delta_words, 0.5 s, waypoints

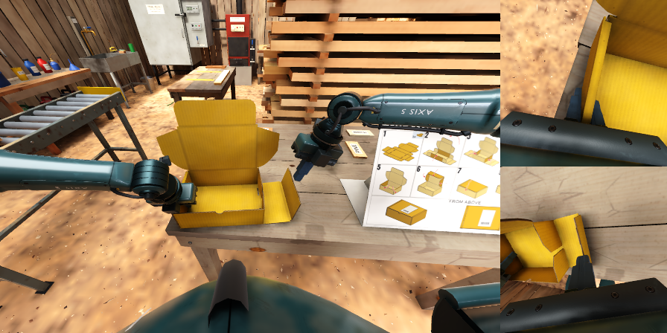R 139 338 344, -30 95 -2, 95 30 6, 0. L -201 430 314, -2 93 38, 100 -1 6, 9. Base. Camera 449, 0 66 75, 100 0 0

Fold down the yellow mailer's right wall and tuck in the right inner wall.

R right 8 down 82 away 3 tipnear 1 tipleft 13 L right 1 down 4 away 1 tipaway 1 close 3 B499500500
